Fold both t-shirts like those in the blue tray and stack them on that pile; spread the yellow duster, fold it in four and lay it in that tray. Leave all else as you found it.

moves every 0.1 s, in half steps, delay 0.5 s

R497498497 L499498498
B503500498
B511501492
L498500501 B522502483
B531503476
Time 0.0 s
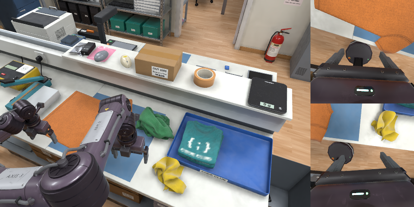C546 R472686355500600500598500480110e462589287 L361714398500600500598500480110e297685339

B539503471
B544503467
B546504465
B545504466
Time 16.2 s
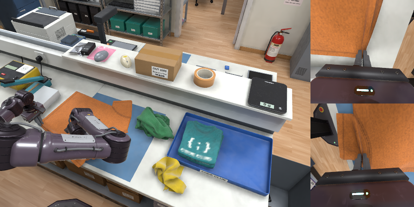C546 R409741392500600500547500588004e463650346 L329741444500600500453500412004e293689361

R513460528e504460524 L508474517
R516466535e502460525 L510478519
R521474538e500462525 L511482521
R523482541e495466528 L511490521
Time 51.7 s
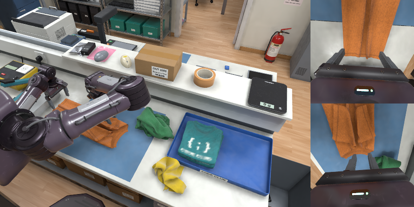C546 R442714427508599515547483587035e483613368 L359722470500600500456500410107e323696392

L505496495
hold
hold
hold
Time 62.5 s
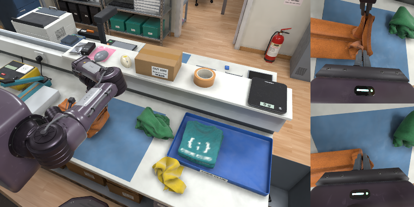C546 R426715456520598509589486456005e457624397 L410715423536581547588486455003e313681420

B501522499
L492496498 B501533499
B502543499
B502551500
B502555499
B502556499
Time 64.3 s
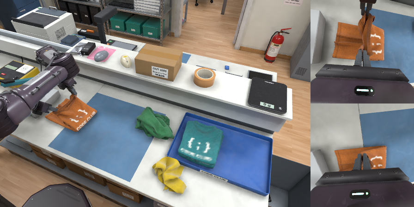C546 R376715480520598509588486455005e408624420 L360714448537581546588485455003e265680445

hold
hold
hold
hold
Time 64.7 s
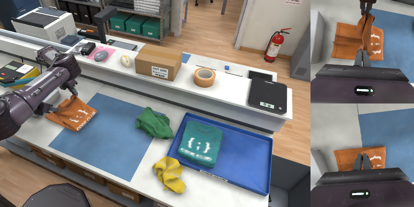C546 R378715479520598509588486455005e408624420 L361714447537581546588486455003e264681445

R503498495 L503498495 B500502500
R508498494 L506498491 B500504500
R510498492 L511498490 B500506500
R513498491 L513498489 B500508501
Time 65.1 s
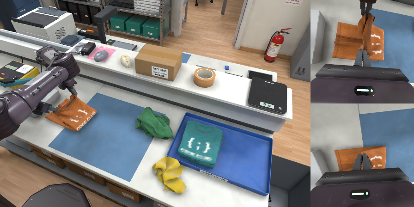C546 R377715480520598509588486455005e407624420 L360714447537581546588486455003e264681445

R517498490 L518496488 B500510501
R521498489 L520496487 B500512500
R524498488 L522498485 B500513500
R526498486 L525498484 B500514501
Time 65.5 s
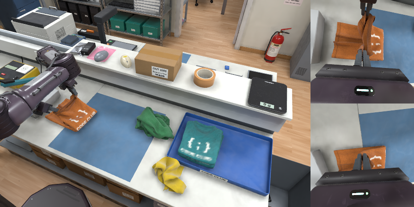C546 R378715479520598509588486455005e408624420 L361714447537581546588486455003e264680446

R527498484 L527498484 B500514501
R527498484 L527496482 B500515501
R529498483 L527496482 B500516501
R529500483 L527498482500502500500 B500516500
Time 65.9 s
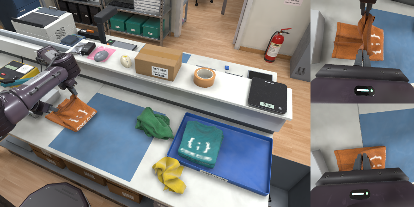C546 R377715479520598509588486455005e408623420 L361714447536581546588486455003e265680449

R527500484 L527498484 B500515500
R526498486 L527498484 B500515501
R526498486 L527498484 B500514501
R524498488500502500500e511492490 L522498485 B500513500
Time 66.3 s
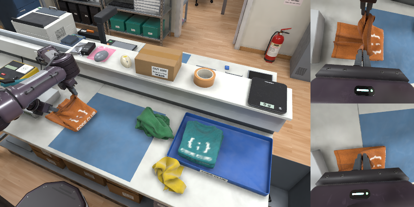C546 R378715479520598509588486455005e407623420 L361714447536581546588486455003e266680451

R522498487 L520496487 B500512500
R518498488 L518496488 B500511501
R515500489 L513498491 B500509501
R510498492 L510498492 B500506500
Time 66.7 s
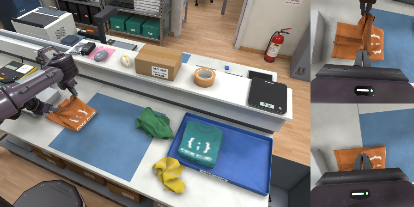C546 R378715479520598509589486456005e406623419 L361714447536581546588486455003e266681452

R508498494 L508498494 B500504500
R505498495 B500503500
L501498496
hold
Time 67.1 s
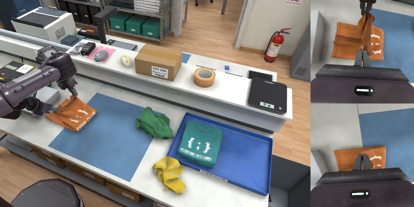C546 R378715479520598509588486455005e405621418 L361714447536581546588486455003e266681453

hold
hold
R491502504499500496500 L491502502497500495500
R482506508496500491500 L482504508496500493500
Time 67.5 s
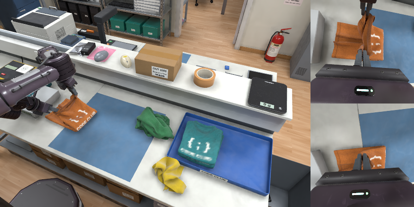C546 R378715479520598509588486455005e404621418 L361714447536581546588486455003e266681452

R473508510495500488500e453496539 L472508511494500490500
R469510515495500486500e441490545 L472510513493500486500
R471512515493498486500e435500545 L472514513493498486500
R471514515493498486500 L472516513493498486500
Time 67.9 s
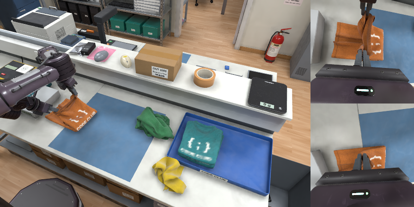C546 R378715479520598509588486455005e404621418 L361714447537581546588486455003e266681452

R470516513493498486500 L472518513493500486500
R464520513495498486500 L464524511493498486500
R468520510495500486500 L470518511495498486500
R471522509493500488500 L471524507495500486500
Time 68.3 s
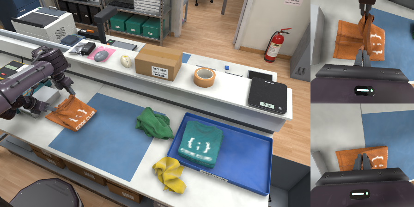C546 R372718482529596505587476456005e395621425 L356717450543580542587476456003e254689443

R475528508493500488500 L475528508493500486500
R473534510493500486500 L471536507493500488500
R475530508495500486500 L478530507495500488500
R484528506496500491500 L484530506495500488500
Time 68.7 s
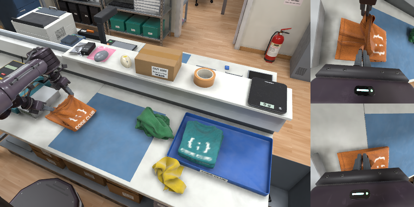C546 R369722485537593501584467457005e381624433 L352720453550577539584466458003e240697419

R495526503496500493500 L493526504496500491500
R498520501497498495500 L496520501497500495500
L498508500499500498500
L501502496499500498500
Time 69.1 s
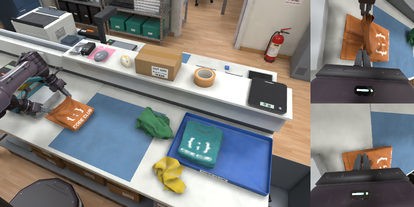C546 R363728487546588496580456460005e365631437 L347727455557574536581457459003e232696401

R499498496 L501498496
hold
hold
hold
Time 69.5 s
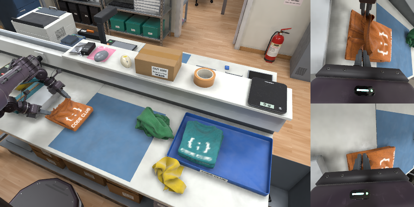C546 R360734489552585493578450462005e353639437 L343733457562571533578451461003e230694394

L500500500
hold
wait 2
R501498496500500500515 L500498498500500500506
R500498498500500500504
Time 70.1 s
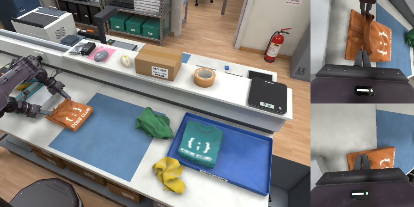C546 R360734489552585493578450462005e353639437 L344733457563571533577450461003e230694394

R500498498500500500510 L500500498500500500512
L498500500
R499500496500500500505 L498498500502500500517
L496498499
R501498496 L496498499500500500500
hold
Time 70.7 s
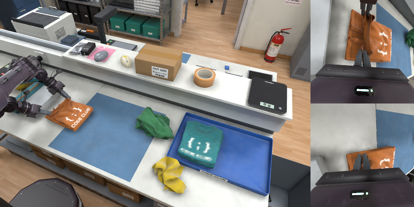C546 R360734489552585493578450462005e352639437 L343733457563571533577450461003e231694394

hold
hold
hold
hold
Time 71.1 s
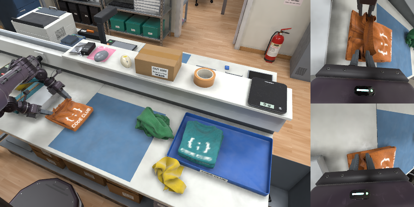C546 R360734489552585493578450462021e352639436 L343733457562571533577450461020e230694394

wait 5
R499498498503500503500 L500498498501500502500
R496496499505500505503 L498496500504500507503
R496494501506502510500 L496494499506500510500
R494492500507500512500 L494494499507500512504
R491490502507500512500 L496492501507500514500
R489490501507500512500 L494490500507500514500
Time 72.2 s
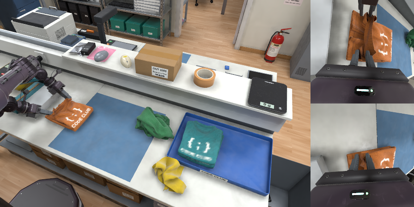C546 R360734489552585493578450462021e352639437 L343733457562571533577450461020e230694394

R489488503507500512500 L491488502507500512500
R487484503507500514503 L489486503507500512503
R487482503507500514500e530480497 L488482505507500514500
R486478505507500514500e531478493 L486478505507500514500
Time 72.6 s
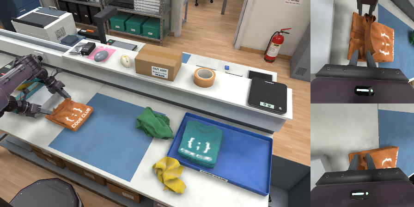C546 R359733490547588496580455459024e359636437 L342732458559573535580455460024e230694397

R489476503507500514500e533484494 L491476504507500514500
R491474502507500514505e538480489 L493474502507500514505
R499470498507500514500 L499470498507500514500
R503464497507500514505 L506466493507500514505
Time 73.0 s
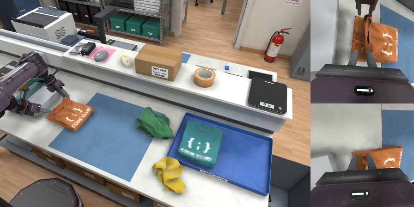C546 R356731491537593501584467457027e367632436 L340730459550577539584467457027e229695405

R510466492507500512500 L511464490507500514500
R513464491505500512500 L515464491505500512500
R515464489505500512505 L515464491505498512505
R516458487505500512500 L516458486505498512500
